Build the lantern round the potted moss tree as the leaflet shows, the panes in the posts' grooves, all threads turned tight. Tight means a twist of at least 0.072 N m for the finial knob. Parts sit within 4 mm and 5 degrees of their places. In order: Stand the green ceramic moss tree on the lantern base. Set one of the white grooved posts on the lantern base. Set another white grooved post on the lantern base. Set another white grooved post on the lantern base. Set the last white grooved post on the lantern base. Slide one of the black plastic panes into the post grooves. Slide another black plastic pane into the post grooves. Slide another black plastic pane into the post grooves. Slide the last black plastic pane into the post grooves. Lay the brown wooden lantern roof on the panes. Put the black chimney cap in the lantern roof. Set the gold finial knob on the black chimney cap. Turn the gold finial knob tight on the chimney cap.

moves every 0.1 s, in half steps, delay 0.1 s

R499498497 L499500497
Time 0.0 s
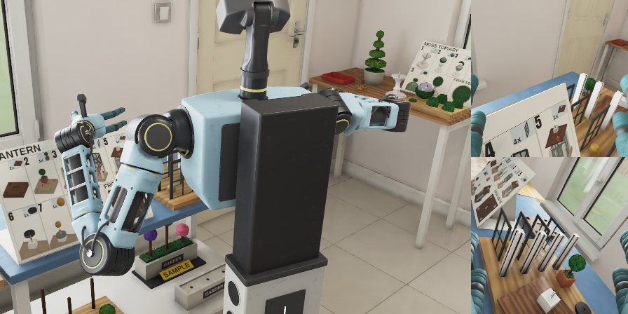C524 R536647690402512486482457588112t519434631i519566631m481566631r481434631e618627628 L411636619506511599599486496112t519566631i519434631m481434631r481566631e437674509

R499494497 L499496497
R499486497e500488500 L499486497e500488500
R501472498e500474500 L501472498e500472500
R501456496e500456500 L501456498e502456501
R501442496e500446500 L501442496e497446501
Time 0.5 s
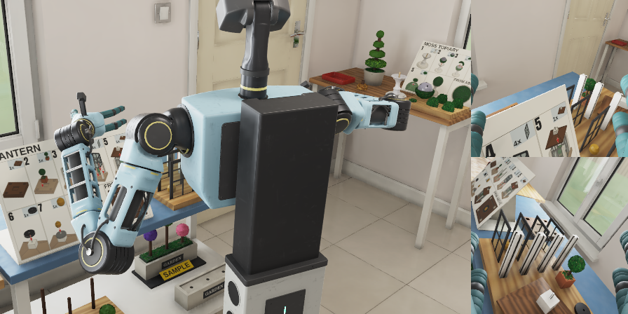C524 R536644690402512486482457588112t519434631i519566631m481566631r481434631e618623628 L411634619506511599599486496112t519566631i519434631m481434631r481566631e437671509

R499432496e500440500 L499432496e492442504
R499430497e500440500 L499432497e490442503
R499434497e500442500 L499436497e495442502
R499440497e500444500 L499440497e497442501
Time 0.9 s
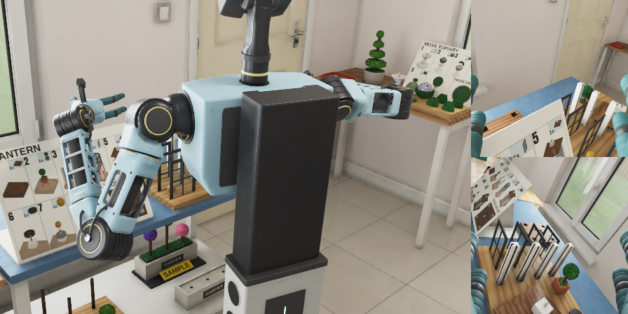C524 R536634690402512486482457588112t519434631i519566631m481566631r481434631e618613628 L411623619506511599599486496112t519566631i519434631m481434631r481566631e436661510

R499442497e500444500 L501442498e500444500
R499442497e499444502 L501442498e500444500
R501442498e499444502 L501442498e500444500
R501444498e500444500 L499444497e502444501
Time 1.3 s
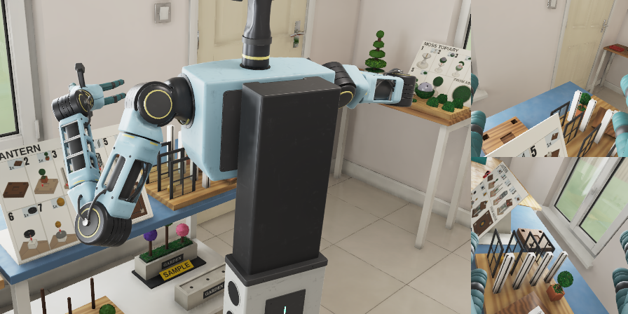C524 R536625690402512486482457588112t519434631i519566631m481566631r481434631e618604628 L411614619506511599599486496112t519566631i519434631m481434631r481566631e436652510

R501442498e500444500 L499444496e502444501
R499442496e500446500 L499444496e500444500
R499442496e500446500 L499444496e500444500
R499444496e500446500 L499446497e500444500
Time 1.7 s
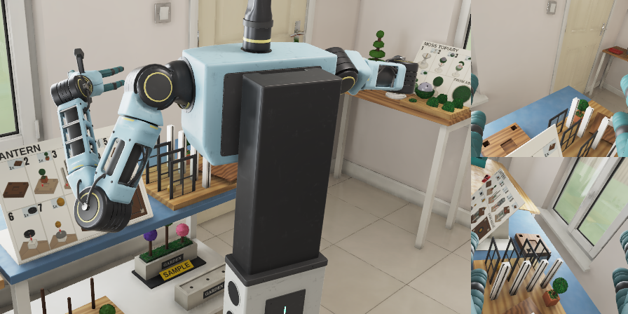C524 R536615690402512486482457588112t519434631i519566631m481566631r481434631e618595628 L411605619506511599599486496112t519566631i519434631m481434631r481566631e436643510

R499450497e497448501 L499450497e504444499
R501458498e497452501 L499460497e510448495
R501472498e497468501 L499472497e508462496
hold
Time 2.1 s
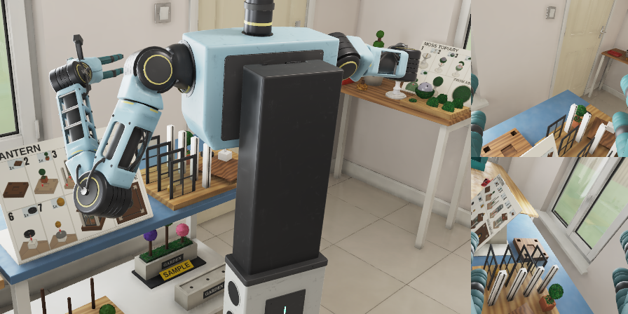C524 R536608690402512486482457588112t519434631i519566631m481566631r481434631e618587628 L411597619506511599599486496112t519566631i519434631m481434631r481566631e437635509

hold
hold
R499498497
B502498496
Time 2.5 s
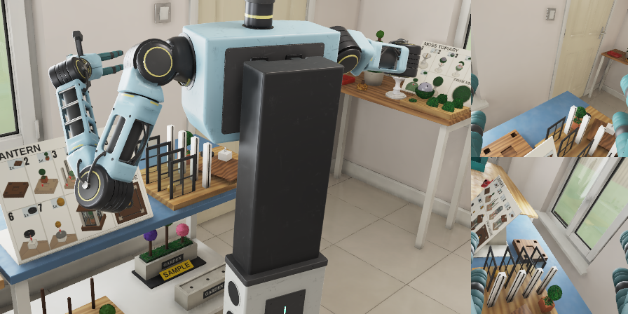C524 R536607690402512486482457588112t519434631i519566631m481566631r481434631e618587628 L411596619506511599599486496112t519566631i519434631m481434631r481566631e437634509

B508493485
B515485470
B522478455
B527472443
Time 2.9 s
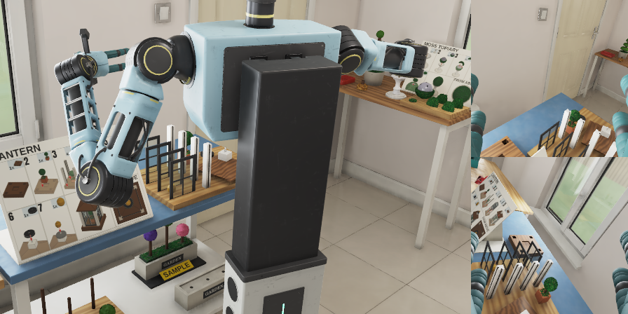C524 R549606694401513493489457589112t519434631i519566631m481566631r481434631e627587627 L419596634514511598598486488112t519566631i519434631m481434631r481566631e437634523

B532467433
B534463428
B535462426
B534463427
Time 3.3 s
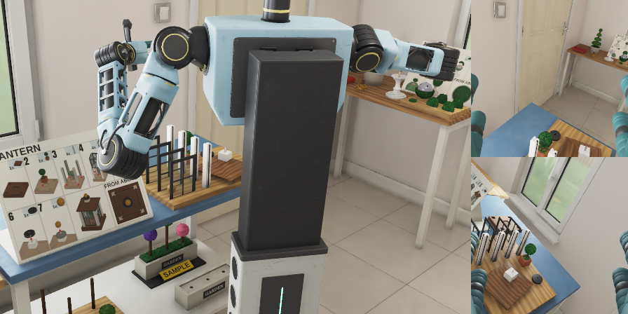C524 R587607705402512514507457590112t519434631i519566631m481566631r481434631e649587622 L447596672534511594594486468112t519566631i519434631m481434631r481566631e442634559

B532466432
B528471440
B523477452
B517483466
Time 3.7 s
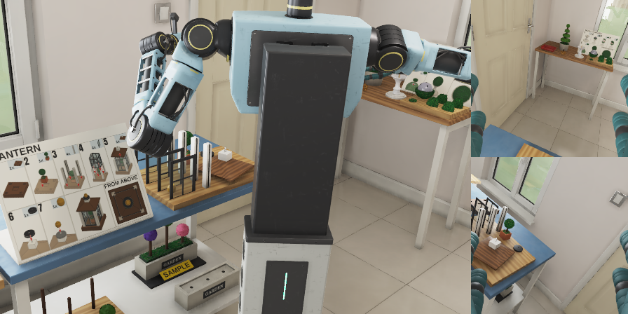C524 R622607707406512531523457587112t519434631i519566631m481566631r481434631e667586614 L479596699550511586587486452112t519566631i519434631m481434631r481566631e452634588

L492500493 B509491481
hold
hold
hold
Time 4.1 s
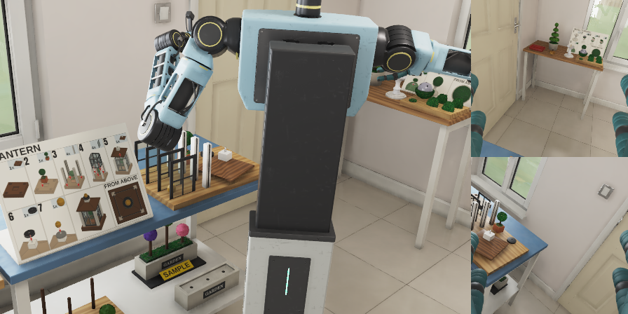C524 R627607706407512534526457587112t519434631i519566631m481566631r481434631e670586612 L484596703552511584585486449112t519566631i519434631m481434631r481566631e455634593

hold
hold
hold
hold
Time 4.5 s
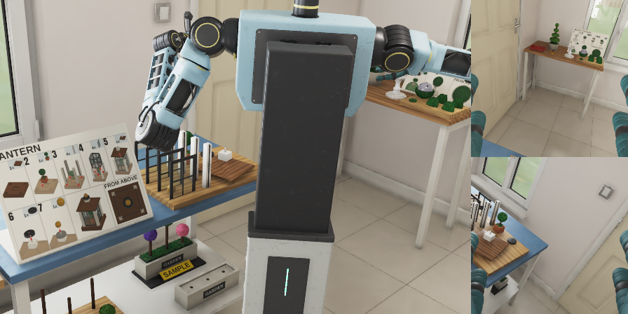C524 R627607706407512534526457587112t519434631i519566631m481566631r481434631e670587612 L484596703552511584585486449112t519566631i519434631m481434631r481566631e455634594

hold
hold
hold
hold
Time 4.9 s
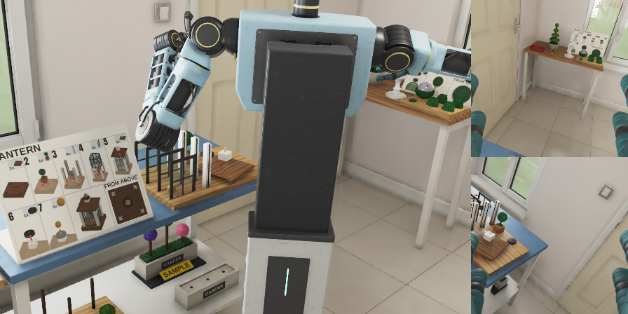C524 R627607706407512534526457587112t519434631i519566631m481566631r481434631e670587612 L484596703552511584585486449112t519566631i519434631m481434631r481566631e455634593

hold
hold
hold
L504504501496502499500
L521514512489508496500
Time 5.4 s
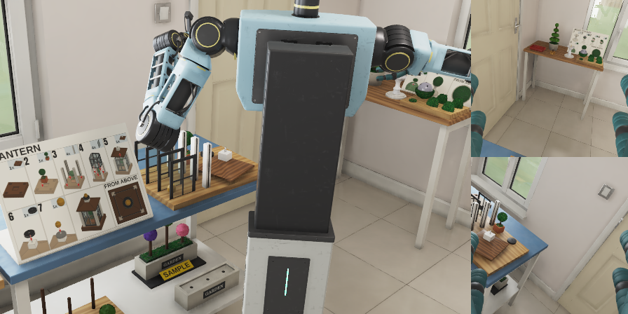C524 R627607706407512534526457587112t519434631i519566631m481566631r481434631e670587612 L484596703553511584585486449112t519566631i519434631m481434631r481566631e455634594

L548532526474514495500
L573554539459520496500
L587580549442520502500
L583606552428514512500e445462622
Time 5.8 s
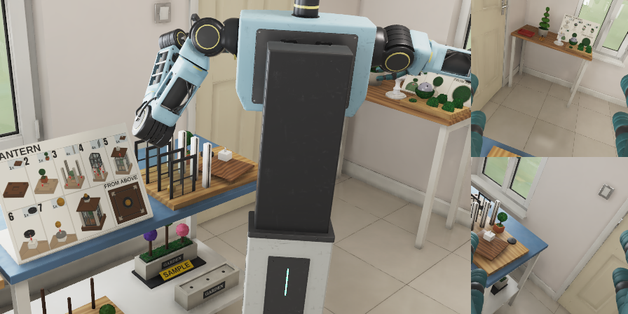C524 R627607706407512534526457587112t519434631i519566631m481566631r481434631e670587612 L494604708561525576579474445112t519566631i519434631m481434631r481566631e449632604

L558632551416502527500e438442629
L511648546413482541500e434422623
L451652542417460553500e434406610
L393638537427442561500e437400590
